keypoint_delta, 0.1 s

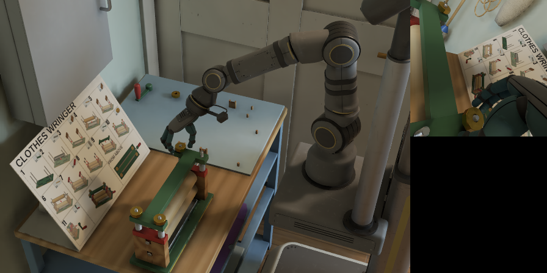R -75 1062 1201, 1 100 0, -96 1 -29, 37, tips 13 15 104, 18 65 106, 4 64 105. Base. Camera 1249, -1 65 76, 100 1 0

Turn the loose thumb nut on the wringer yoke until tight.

R500499500476501523521500473t500500500i500500500m500500500 B500500500
